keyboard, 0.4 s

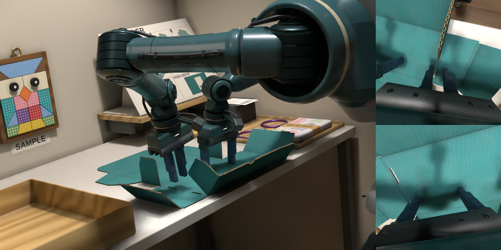R 25 478 1516, -7 99 7, -69 0 -72, 92. L -78 446 1382, 7 99 12, -69 14 -72, 22. Base. Camera 1273, -3 23 97, 99 12 0

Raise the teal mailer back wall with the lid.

L> a22 r4 w38 k5 j4 z20
